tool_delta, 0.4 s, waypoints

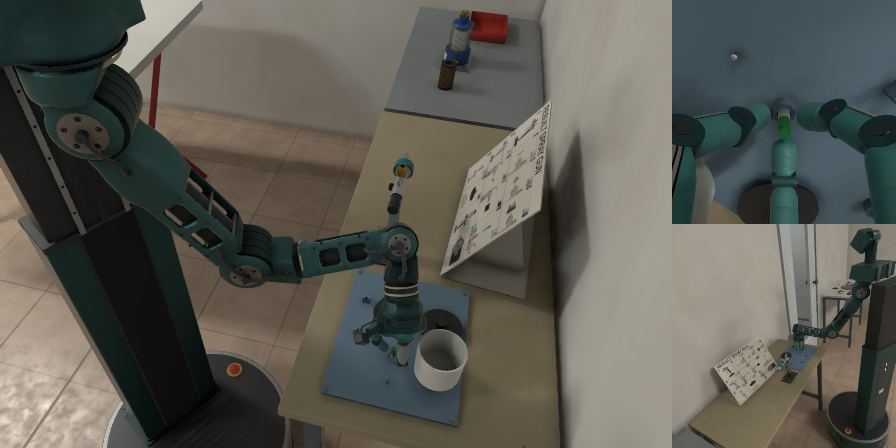R 132 890 554, 0 100 1, -12 -1 99, 22, tips 0 -20 153, 16 10 152, -16 9 152. Base. Camera 1735, 1 70 71, 100 -2 0

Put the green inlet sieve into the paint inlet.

R500500501500500500492t500505500i496498500m504498500 B500500500
